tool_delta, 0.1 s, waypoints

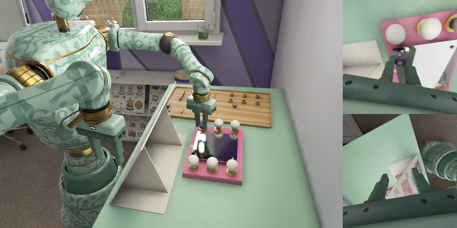R -184 419 473, 0 100 1, -91 0 40, 53. L 84 607 855, 0 100 -2, 81 -1 -58, 22. Base. Camera 700, -4 54 84, 100 7 0

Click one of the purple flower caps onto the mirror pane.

R500500500 L500499517500500500478 B500500500
